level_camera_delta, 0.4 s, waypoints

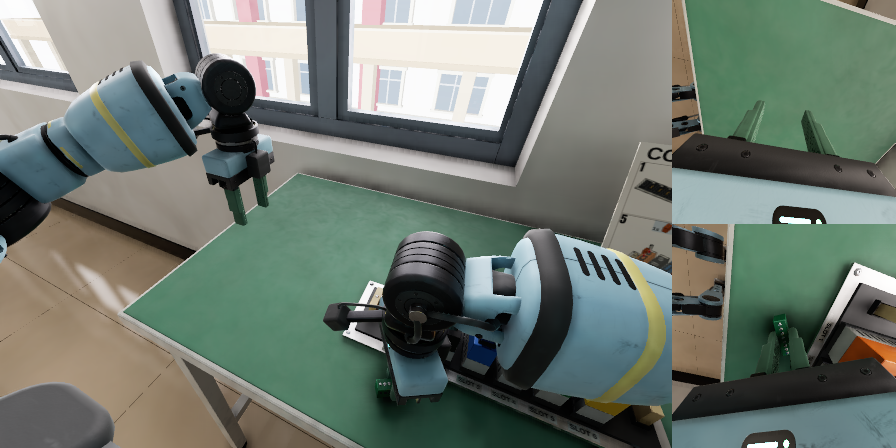R 84 415 186, -1 100 -1, -8 1 100, 14. L -153 293 436, 0 100 1, 43 -1 90, 53. Base. Camera 440, 0 60 80, 100 0 0

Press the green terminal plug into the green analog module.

R500481500500500500486 L501501501499501499500 B501500500
